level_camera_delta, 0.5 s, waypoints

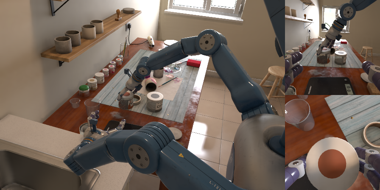R -52 680 1068, -38 87 31, 66 2 75, 71, tips 0 -46 145, 12 42 147, -12 42 147. L -102 602 761, 32 0 95, 95 0 -32, 98, tips 0 58 145, 12 -57 147, -12 -57 146. Camera 832, 3 53 84, 100 -5 0

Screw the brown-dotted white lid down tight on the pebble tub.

R495577527500508500485t500527496i500480497m500478497 L500500500500500500501t500500500i500500500m500500500
